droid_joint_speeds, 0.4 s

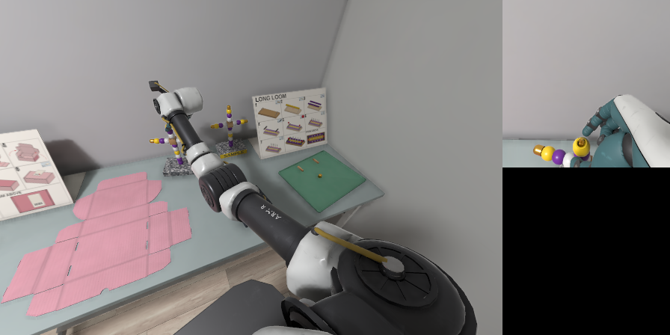R joints 68 -4 50 3 -65 45, 788 -148 244, 29 51 -81, 87 -50 0, 18, tips 15 24 124, 15 70 125, 7 45 69, -10 42 61, -22 40 55. Torso joints 305. Base. Head -35 41. Camera 94 -51 628, 56 -43 -70, -58 -81 4

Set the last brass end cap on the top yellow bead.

[-0.33, 0.18, 0.72, -0.01, -0.42, 0.13, 0.80, 0.000, -0.003, 0.000, 0.000, 0.000, 0.000, 0.001, -0.001, 0.007, 0.000, -0.006, 0.012, 0.002, -0.003, 0.009, 0.000, 0.000, 0.000, 0.000, 0.00, 0.00]
